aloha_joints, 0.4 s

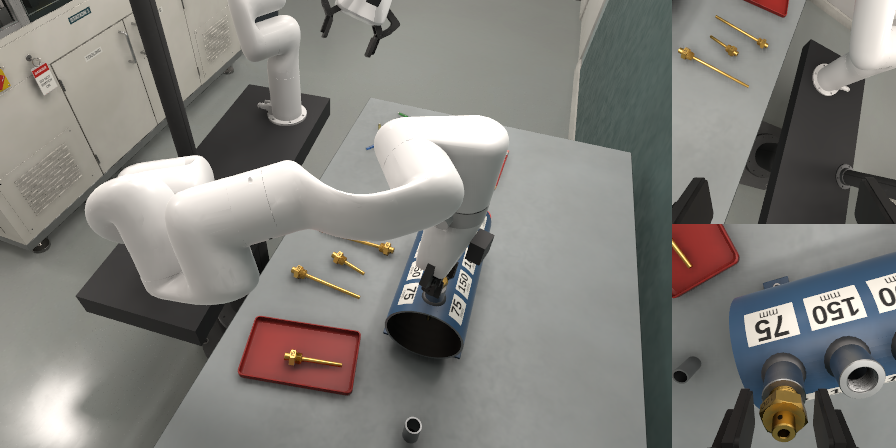R joints -59 60 99 84 -61 101 -131, 619 -377 213, 0 0 -100, 34 94 0, 40. L joints 34 -19 -6 111 35 83 -42, 346 24 372, -22 -56 -80, -88 -24 41, 89. Camera 594 -856 818, -20 65 -73, 95 30 0
[0.596, -0.324, -0.098, 1.933, 0.610, 1.457, -0.740, 1.00, -1.035, 1.053, 1.724, 1.463, -1.063, 1.754, -2.282, 0.45]

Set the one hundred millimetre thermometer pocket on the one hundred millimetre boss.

[0.596, -0.324, -0.098, 1.933, 0.610, 1.456, -0.740, 1.00, -1.044, 0.966, 1.643, 1.466, -0.975, 1.691, -1.386, 0.45]
